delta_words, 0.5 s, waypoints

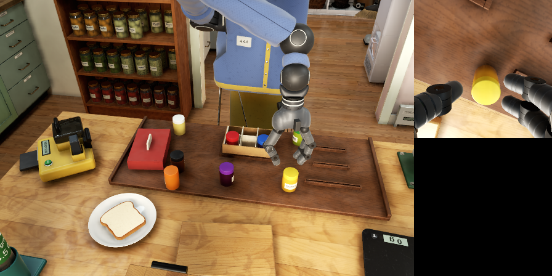R 226 731 815, 2 99 -11, 98 0 19, 49, tips 0 -37 177, 15 35 178, -15 35 178. Base. Camera 1714, -2 62 78, 100 3 0

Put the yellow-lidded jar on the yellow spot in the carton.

R right 8 down 10 near 22 tipaway 1 ccw 3 tipright 1 close 1t500500500i500500500m500499500 B500501500
